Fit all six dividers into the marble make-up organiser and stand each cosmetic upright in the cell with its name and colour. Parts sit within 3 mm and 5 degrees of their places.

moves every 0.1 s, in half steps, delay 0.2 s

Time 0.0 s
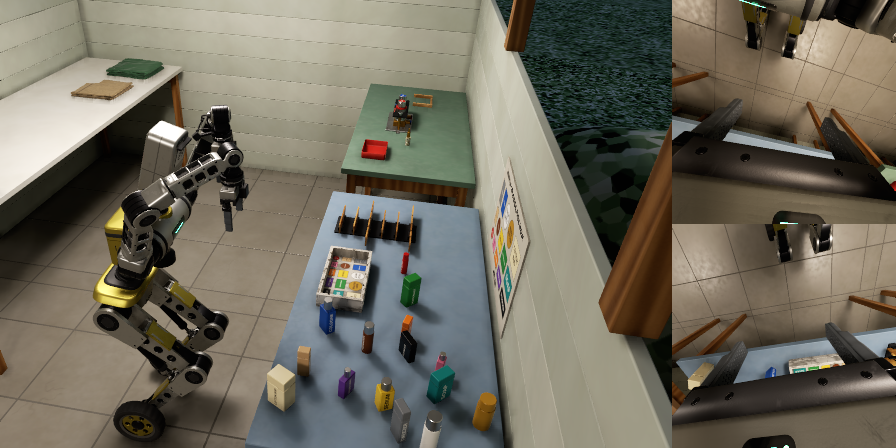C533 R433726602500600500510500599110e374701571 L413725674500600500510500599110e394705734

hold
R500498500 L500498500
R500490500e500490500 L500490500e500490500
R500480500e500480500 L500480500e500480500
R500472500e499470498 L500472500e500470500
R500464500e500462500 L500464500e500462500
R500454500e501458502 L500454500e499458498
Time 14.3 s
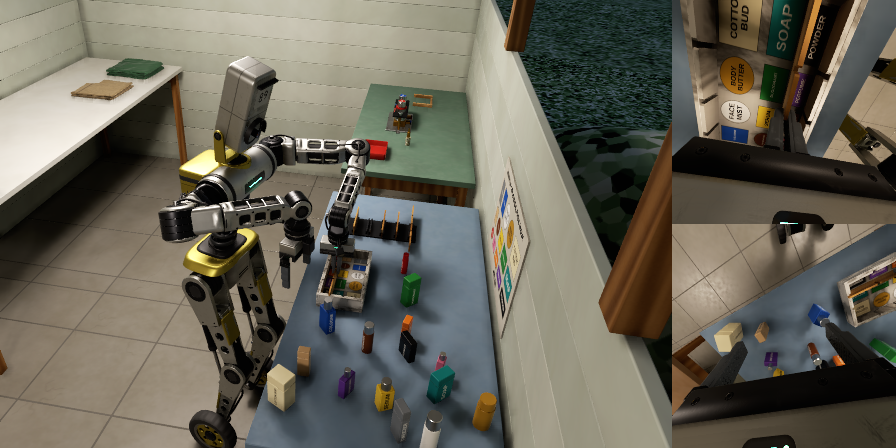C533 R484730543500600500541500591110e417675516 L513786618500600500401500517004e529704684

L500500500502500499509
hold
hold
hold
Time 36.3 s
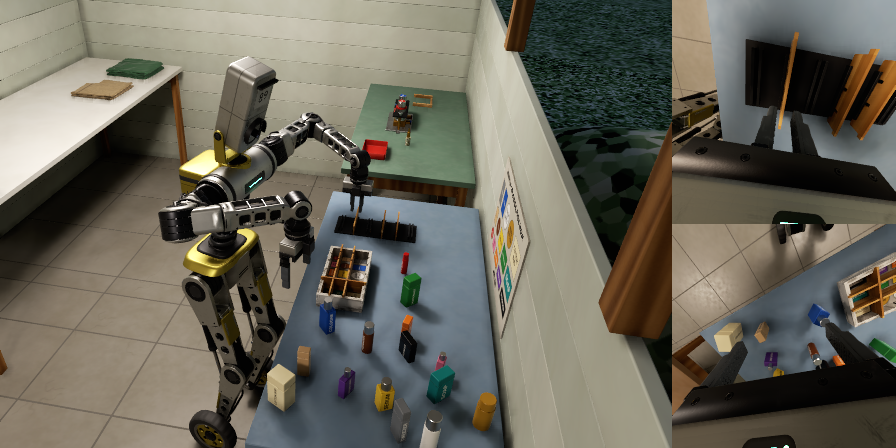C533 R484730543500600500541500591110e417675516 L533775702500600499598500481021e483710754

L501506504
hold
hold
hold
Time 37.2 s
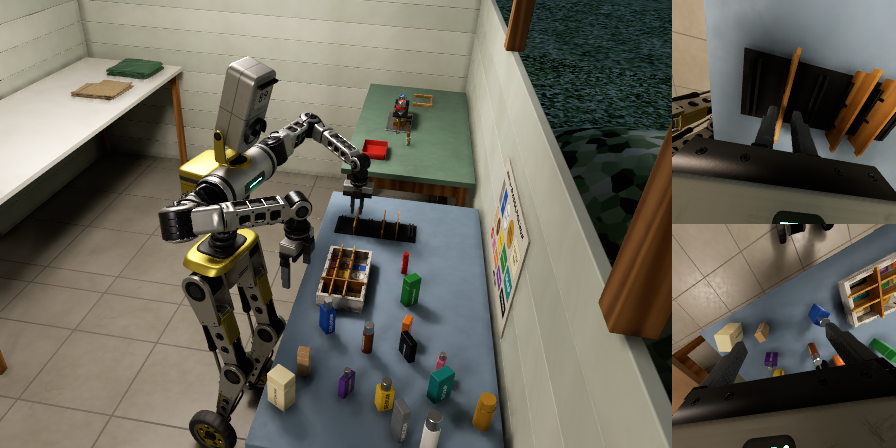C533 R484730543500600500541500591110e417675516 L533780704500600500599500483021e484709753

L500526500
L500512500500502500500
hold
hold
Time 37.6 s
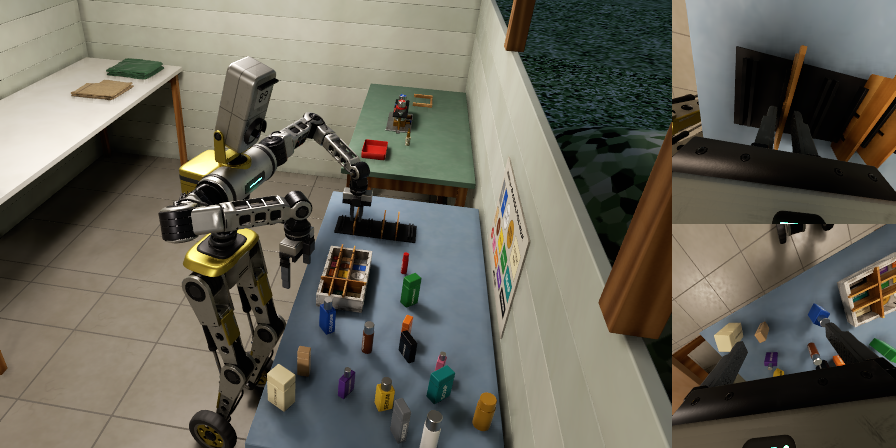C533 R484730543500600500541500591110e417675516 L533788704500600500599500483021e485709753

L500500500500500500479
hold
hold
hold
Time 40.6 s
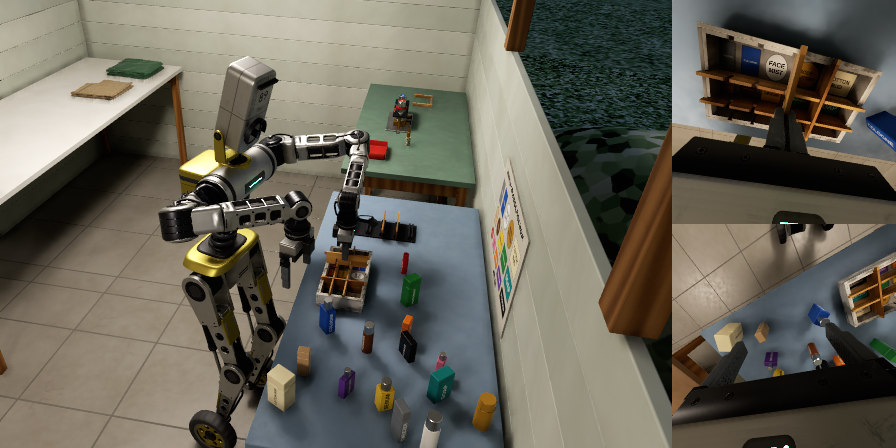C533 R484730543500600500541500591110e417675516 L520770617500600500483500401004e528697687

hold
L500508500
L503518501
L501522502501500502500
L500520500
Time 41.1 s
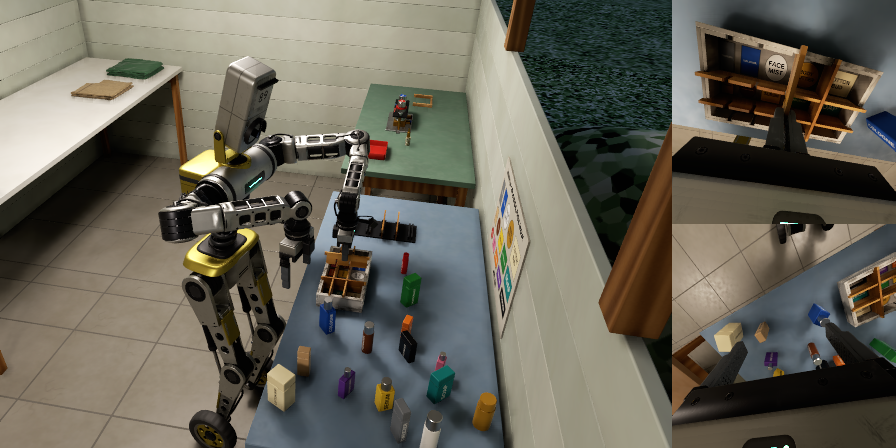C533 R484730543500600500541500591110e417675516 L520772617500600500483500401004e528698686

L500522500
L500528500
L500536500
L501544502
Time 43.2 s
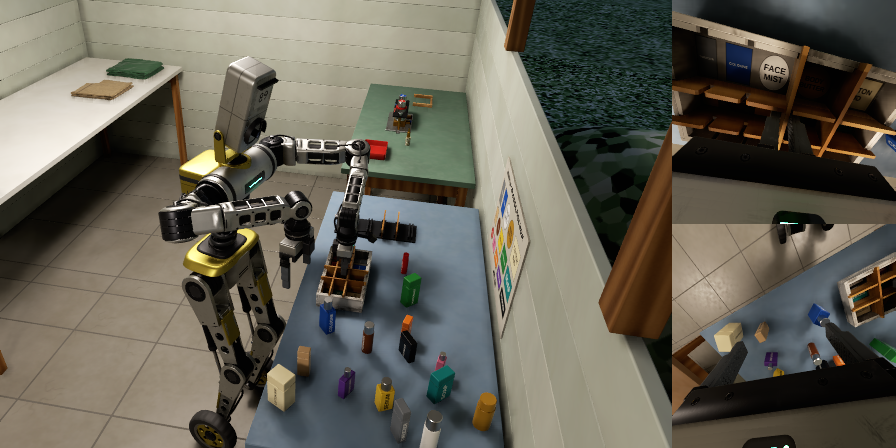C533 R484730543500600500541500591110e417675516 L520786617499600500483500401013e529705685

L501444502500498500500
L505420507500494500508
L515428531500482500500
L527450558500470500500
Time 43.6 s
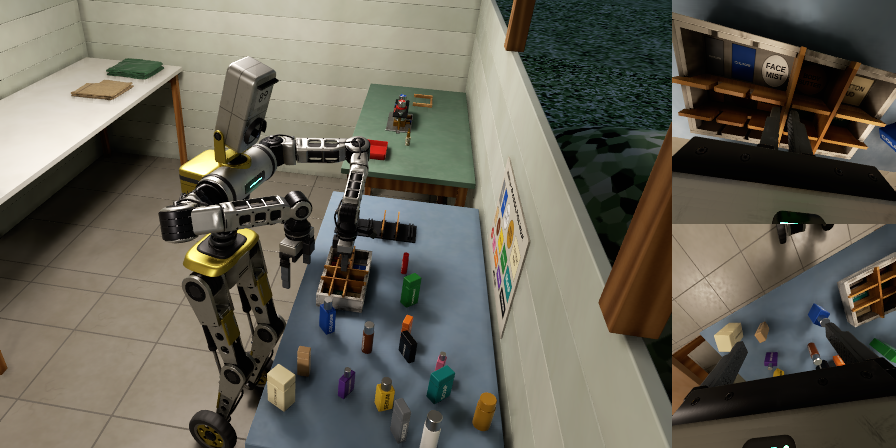C533 R484730543500600500541500591110e417675516 L521777618499600500485499401015e529700687

L542474583500456500500
L550490601501444502500e477494599
L553500611503440501500e470500602
L554502612502438499500e463506595
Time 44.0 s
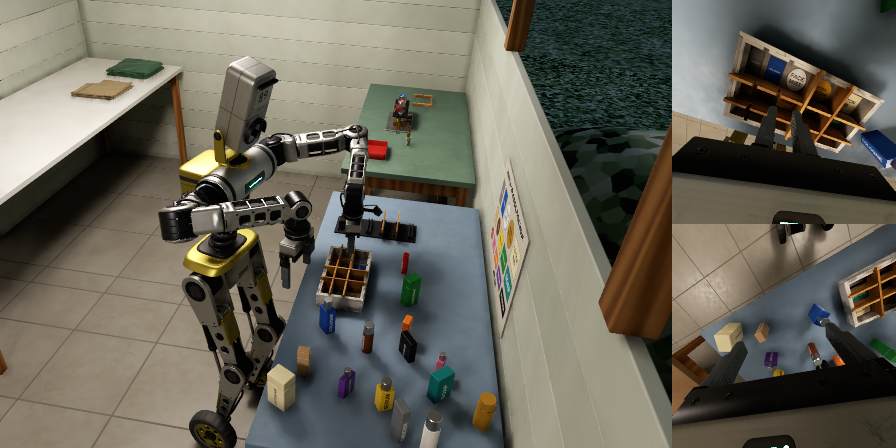C533 R484730543500600500541500591110e417675516 L528767632500600499511499401021e525696706

L554504612502438499500e458510591
L553506611500440500500e454512582
L555508610500440500500
L555508610502440499500
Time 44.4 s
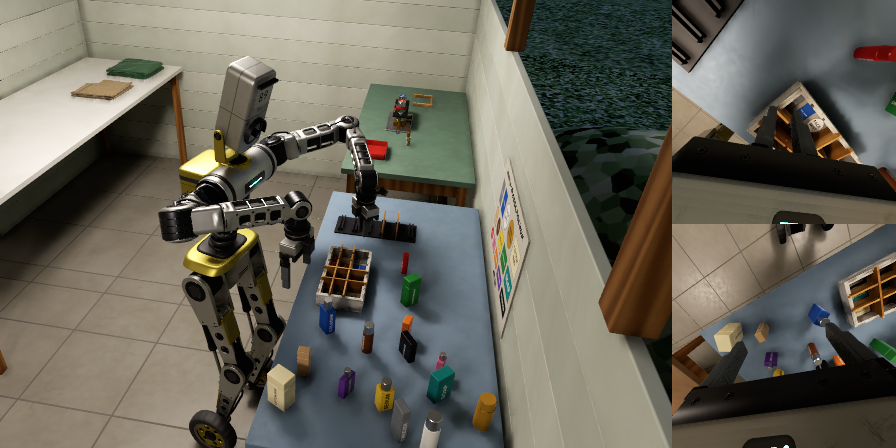C533 R484730543500600500541500591110e417675516 L539767656500600499555500417021e516698726

L554508612502440499500
L553510611502440499500
L551518603500444500500
L544528590500450500500
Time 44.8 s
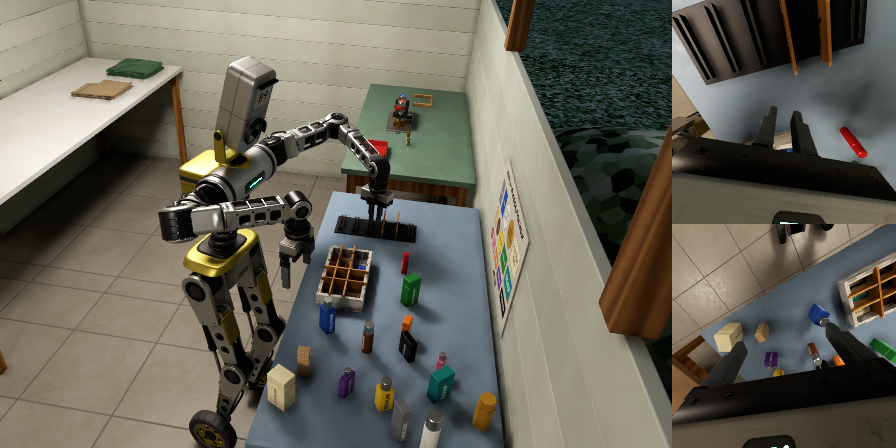C533 R484730543500600500541500591110e417675516 L551769681500600499587500450021e506702738

L531532565502464499500
L519530536502480499500
L510520516500492500500
L504508505500496500500
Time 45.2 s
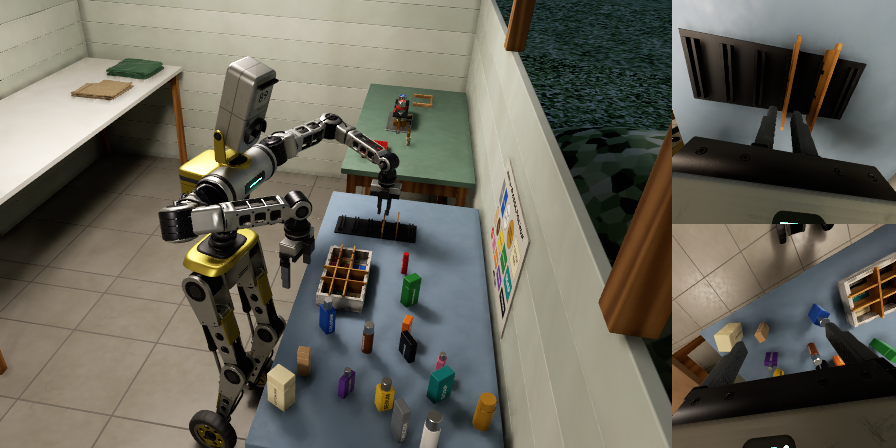C533 R484730543500600500541500591110e417675516 L560775698500600500598500481021e504705741

L501502502
hold
hold
L499510498
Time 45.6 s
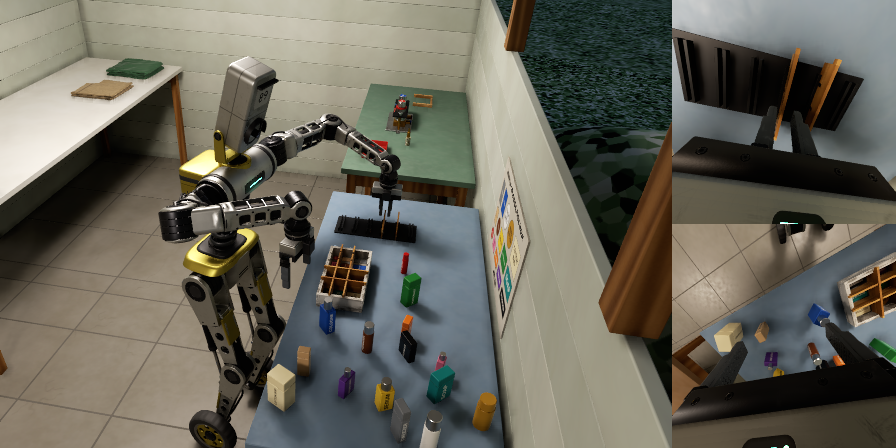C533 R484730543500600500541500591110e417675516 L560777700500600500599500484021e504705741

L499522498
L500538500e507500491
L500548500
L500540500
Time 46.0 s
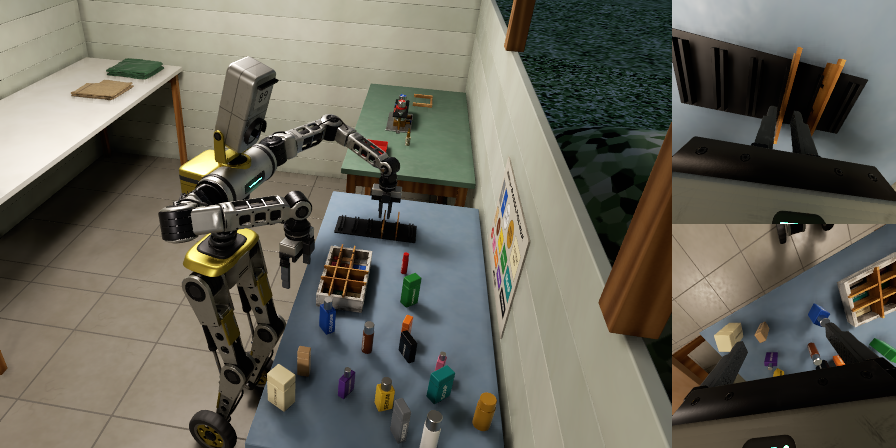C533 R484730543500600500541500591110e417675516 L560782699500600500599500484021e505705740

L500528500
L500514500
hold
L500500500
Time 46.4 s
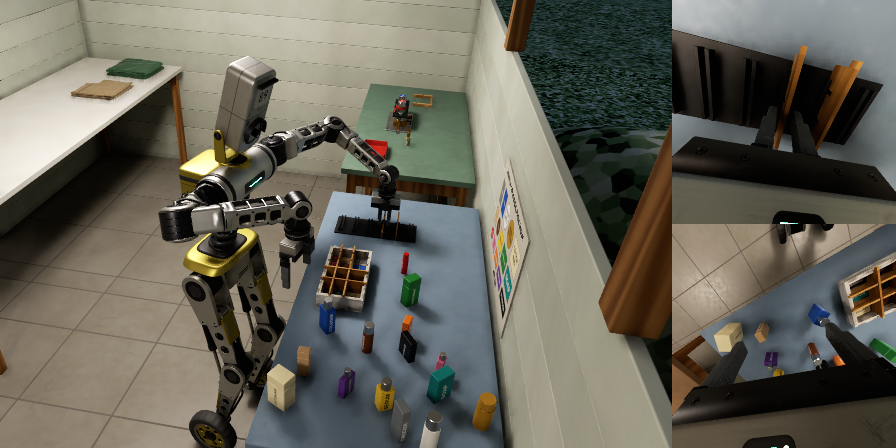C533 R484730543500600500541500591110e417675516 L560788699500600500599500484021e506706739

L500500500500500500479
hold
hold
hold
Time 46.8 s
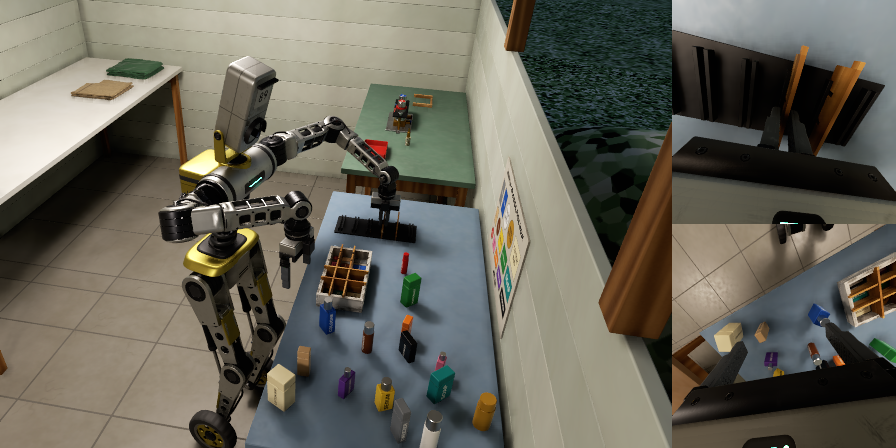C533 R484730543500600500541500591110e417675516 L560789699500600500599500484004e506706739

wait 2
L500486500
L497470492500504500500
L480460462500524500500
L460456429500546500500
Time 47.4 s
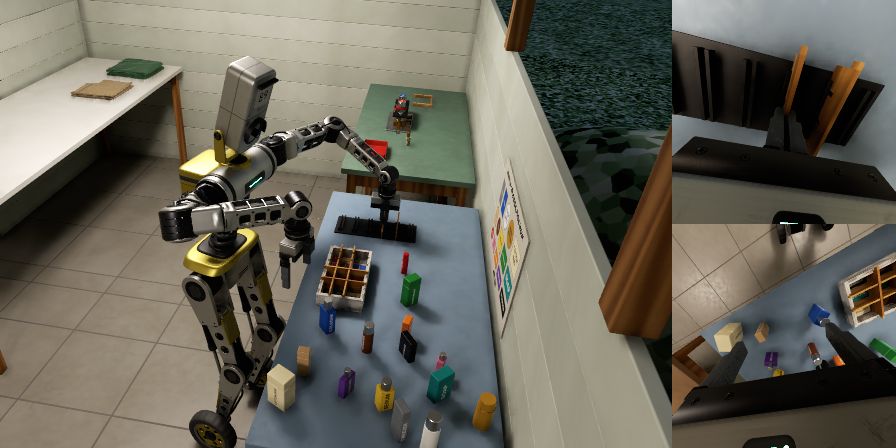C533 R484730543500600500541500591110e417675516 L560786699500600500599500483004e505706739

L450456405502560499500
L444462395500568500500e526480472
L442464393500570500500
L443466397500568500500
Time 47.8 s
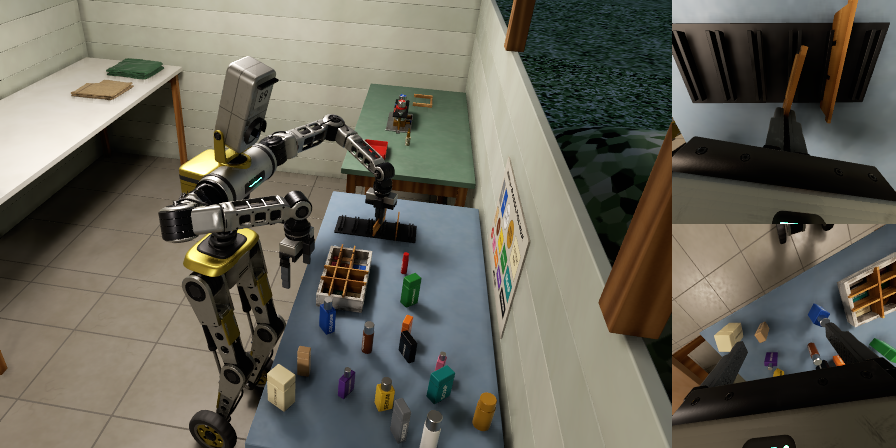C533 R484730543500600500541500591110e417675516 L551777683501600500586500449004e508703736

L443472397499566503500
L444478395499566503500
L442486393500568500500e544480425
L442492395500568500500e542478413
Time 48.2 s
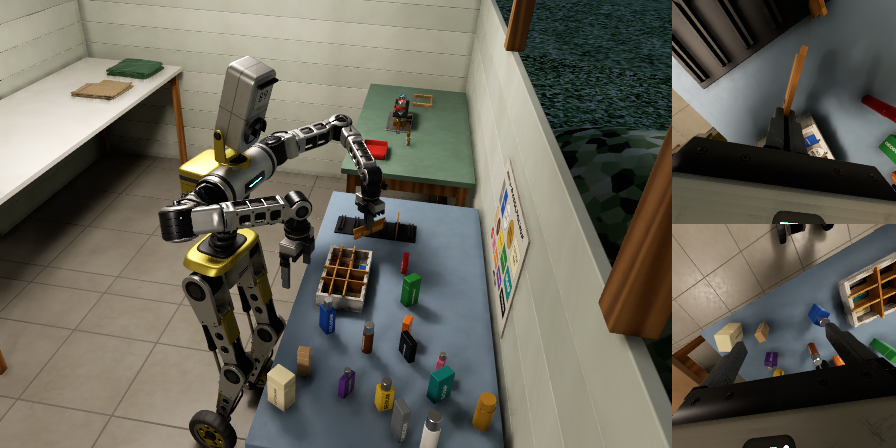C533 R484730543500600500541500591110e417675516 L539770660500600500549500413004e517699724

L447498402498564501500
L452502411498558501500
L465506436498542501500
L478506461500524500500
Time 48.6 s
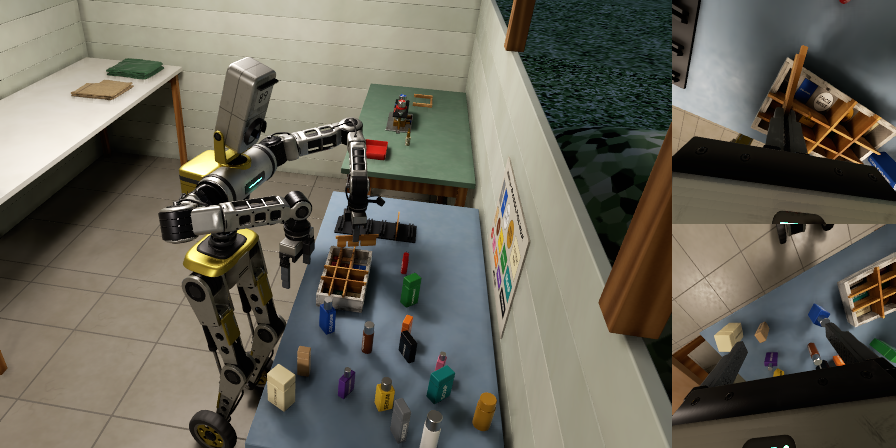C533 R484730543500600500541500591110e417675516 L527769638500600500501500400004e525697705

L489506481500512500500
L497504492
hold
L500500500
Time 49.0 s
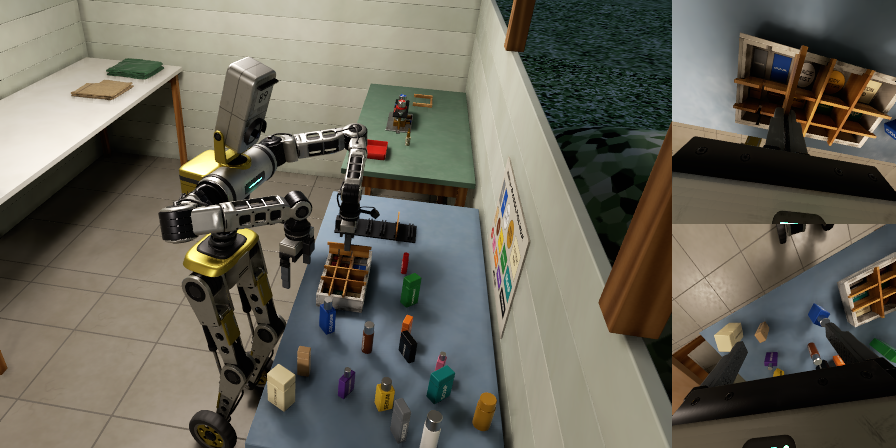C533 R484730543500600500541500591110e417675516 L522770630500600500484500401004e527697699

hold
hold
hold
L500510500
L499520498498502501500
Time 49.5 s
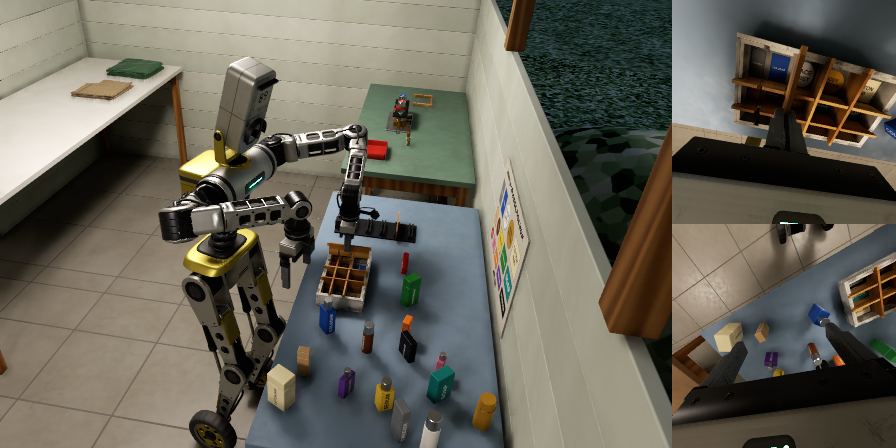C533 R484730543500600500541500591110e417675516 L522770630500600500484500401004e527697699

L499522498
L500520500
L500522500
L500528500
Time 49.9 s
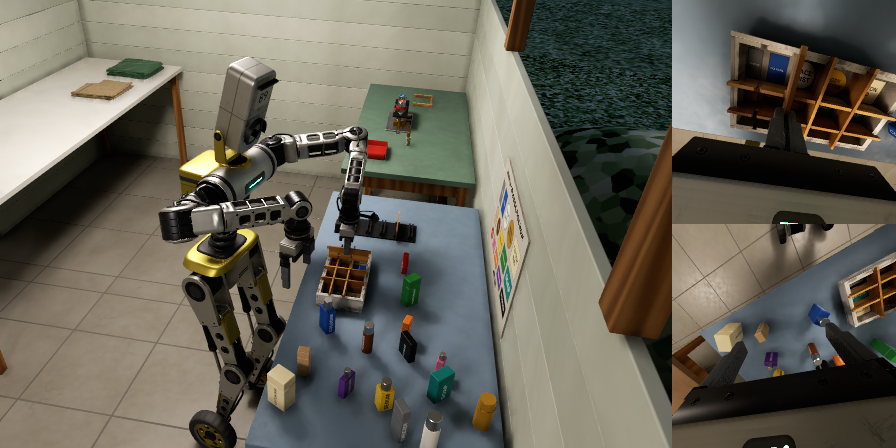C533 R484730543500600500541500591110e417675516 L522775630500600499483499401004e527700699

L500538500
L500544500
L502536499
L500526500
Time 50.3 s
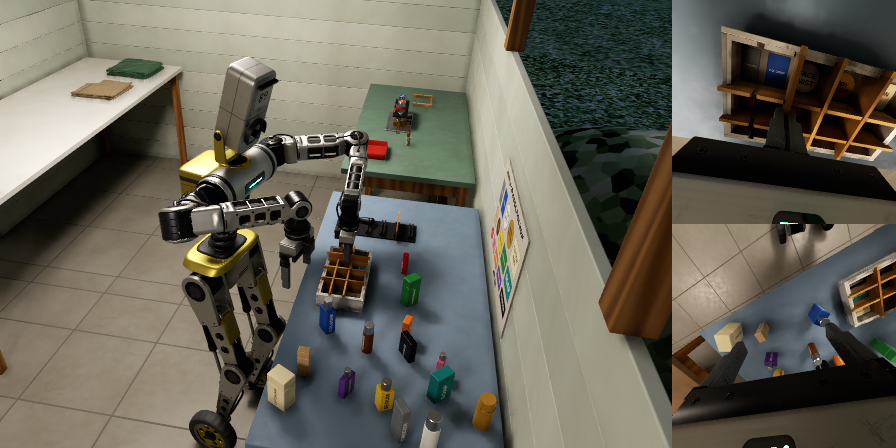C533 R484730543500600500541500591110e417675516 L522783629500600499483499401004e528704698

L500514500
hold
hold
L500500500
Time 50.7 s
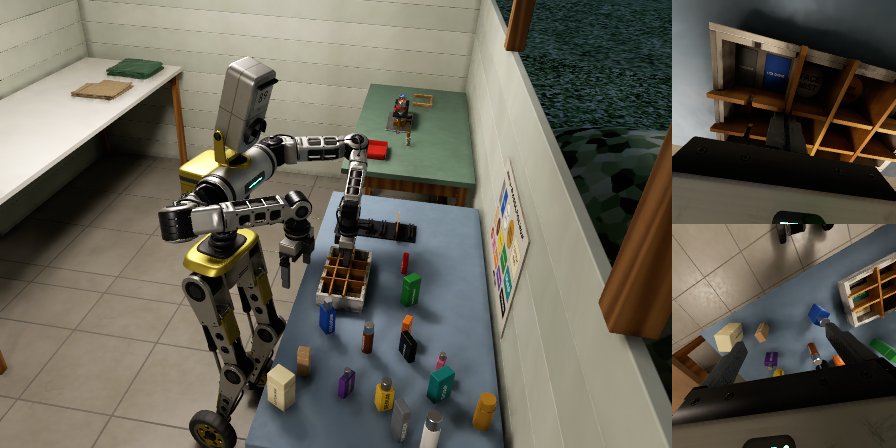C533 R484730543500600500541500591110e417675516 L522786629500600499483499401004e528705697

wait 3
L500500500500500500510
L500502500500500500509
L500504500
L500502500
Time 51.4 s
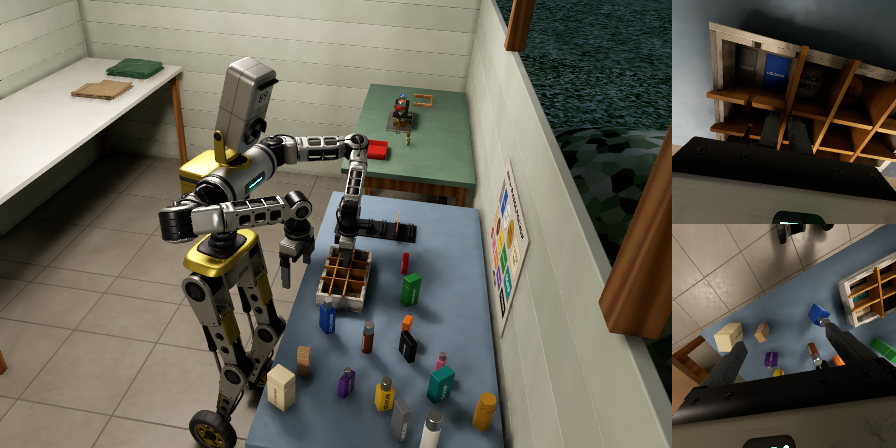C533 R484730543500600500541500591110e417675516 L522786629500600499483499401013e528705697

L500498500
L500488500
L500472500
L501446502
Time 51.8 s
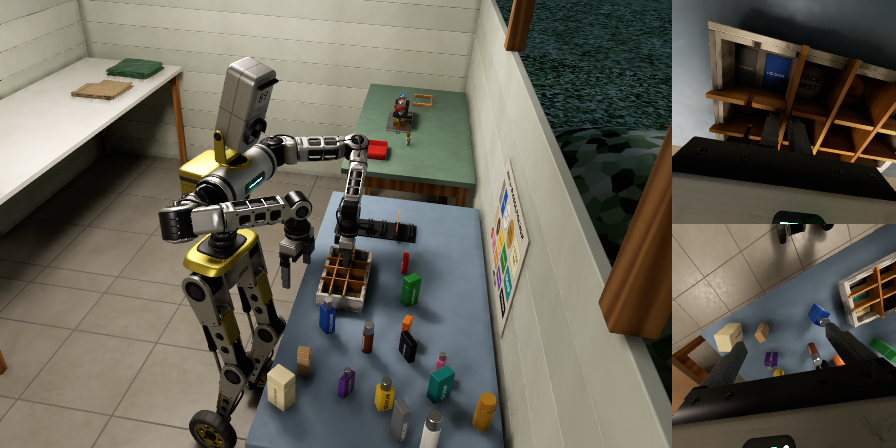C533 R484730543500600500541500591110e417675516 L522785629500600499483499401013e528705697

L505422507500504500508
L517426524500516500500
L533446546502528499500
L552472569502544499500
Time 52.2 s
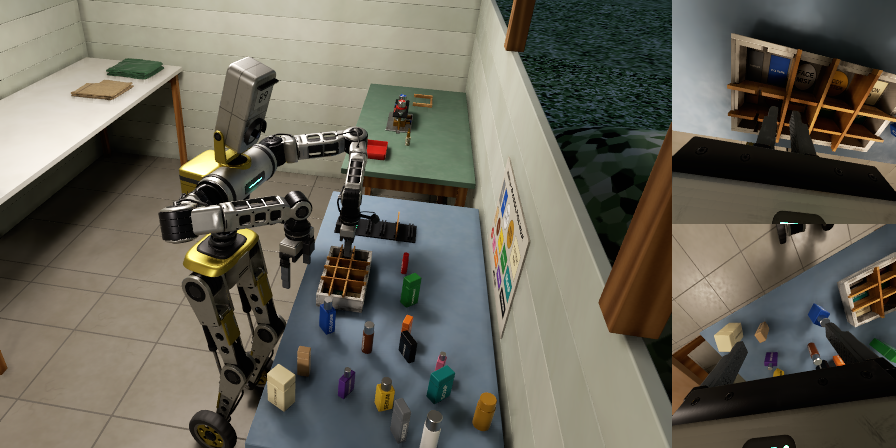C533 R484730542500600500541500591110e417675516 L524771632500600499478499402021e526699703

L566490587500556500500
L572500598500560500500e465506582
L570504598500562500500e465506569
L570506598502564499500e467510558
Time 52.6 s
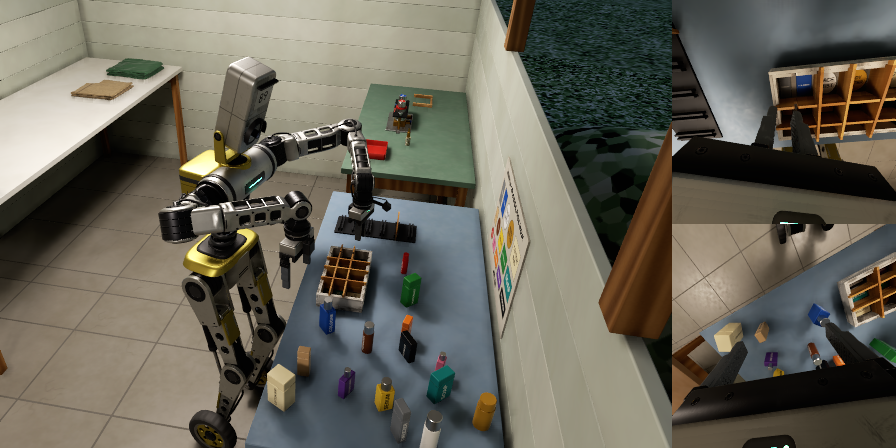C533 R484730543500600500541500591110e417675516 L537767650500600499443499418021e520699719

L572506598502564499500e467512552
L572506598502564499500e473512539
L572506598502564499500e477510531
L572506598499564498500e483508523
